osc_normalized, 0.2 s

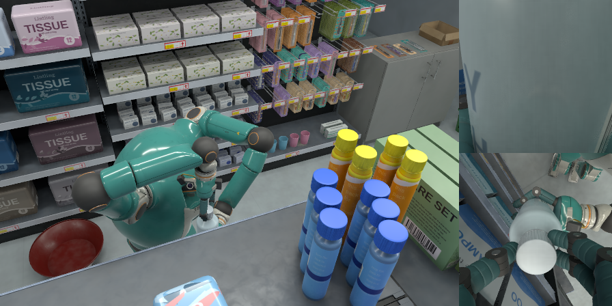R 278 -201 1212, -1 -3 -100, -28 96 -2, 28, tips 0 -24 145, 12 20 146, -12 22 146. L 288 -247 1027, 17 -99 3, -99 -17 3, 12, tips 0 18 142, 12 -10 143, -12 -12 143. Camera 641 -889 2078, -30 71 -64, 92 39 1

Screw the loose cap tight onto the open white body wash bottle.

[0.000, 0.000, 0.000, 0.000, 0.000, 0.000, 0.51, 0.000, -0.065, 0.013, 0.000, 0.052, 0.007, 0.000, 0.060, 0.008, 0.000, 0.000, 0.000, 0.000, 0.000, 0.000, 1.00, 0.000, 0.000, 0.000, 0.000, 0.000, 0.000, 0.000, 0.000, 0.000]
